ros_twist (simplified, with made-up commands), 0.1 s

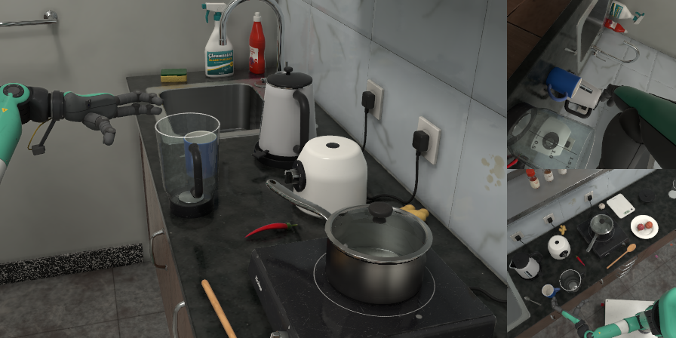R 511 -123 1033, 0 -99 -17, 100 0 0, 119, tips 21 -44 130, 30 160 130, 6 160 132. Camera -536 -805 1544, 83 33 -45, 37 -93 0

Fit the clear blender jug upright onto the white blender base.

twist: {linear: {x: 0.008, y: -0.144, z: -0.083}, angular: {x: 0.00, y: 0.00, z: 0.00}}
gripper: {position: 0.119}
thumb: {thumb_x: 0.004, thumb_y: 0.037, thumb_z: 0.037}
index: {index_x: 0.000, index_y: -0.040, index_z: 0.040}
middle: {middle_x: 0.000, middle_y: -0.046, middle_z: 0.040}
